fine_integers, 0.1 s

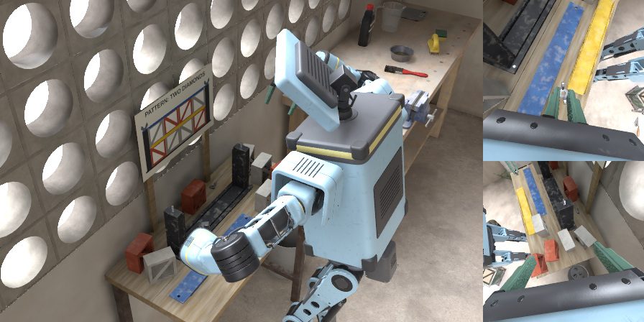R 401 -284 314, 10 56 -82, 99 -17 0, 110. L 276 362 99, 8 -52 -85, -98 -18 2, 15. Base. Camera -417 1314 1453, 41 -67 -62, -85 -53 1
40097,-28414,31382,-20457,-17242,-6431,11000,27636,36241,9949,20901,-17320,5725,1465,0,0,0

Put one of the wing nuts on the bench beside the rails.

40117,-28404,31382,-20459,-17243,-6427,11000,26307,37713,5440,19947,-18164,5715,149,10,3,0
